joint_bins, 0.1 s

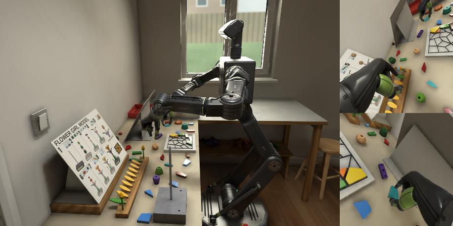R joints 53 45 -82 112 31 -57 53, 453 -113 834, 0 0 -100, 91 42 0, 17, tips 15 25 125, 15 70 126, 7 44 67, -10 42 59, -21 41 54. L joints 38 76 -39 96 100 -60 -38, 459 384 960, 0 0 -100, -68 73 0, 17, tips 15 -24 124, 15 -70 125, 7 -44 74, -9 -40 66, -21 -39 59. Torso joints 460. Base. Camera 249 1473 1438, 11 -94 -31, -99 -11 -2

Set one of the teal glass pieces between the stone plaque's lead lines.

133 124 122 126 141 138 105 6 128 128 128 128 128 128 128 128 128 128 128 128 128 128 128 128 128 128 128 128 128 128 46 128 128 128 128 128 128 128 128 128 128 128 128 128 128 128 128 128 128 128
